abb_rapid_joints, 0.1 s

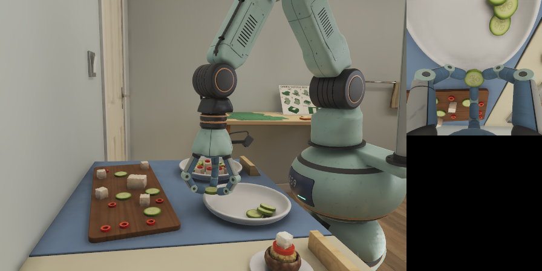R joints -23 27 115 0 31 -48, 395 189 53, 0 5 -100, 33 94 5, 33, tips 0 -25 132, 21 12 132, -21 12 132. Torso joints 291. Base. Camera 525 780 309, -17 -96 -20, -98 17 3
MoveAbsJ [-23.2,27.4,114.8,0.2,30.6,-47.6], vmax, fine, tool0;
g_MoveTo 32.8;
Set_thumb [0.0,-25.0,131.8];
Set_index [21.2,12.0,131.9];
Set_middle [-20.8,11.6,131.8];
Set_torso [291.4];
Set_base [0.0,0.0,0.0];

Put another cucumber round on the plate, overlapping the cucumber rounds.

MoveAbsJ [-25.3,23.0,124.3,1.3,25.6,-43.5], vmax, fine, tool0;
g_MoveTo 18.3;
Set_thumb [0.0,-22.7,130.8];
Set_index [17.2,9.9,129.6];
Set_middle [-17.7,9.9,130.2];
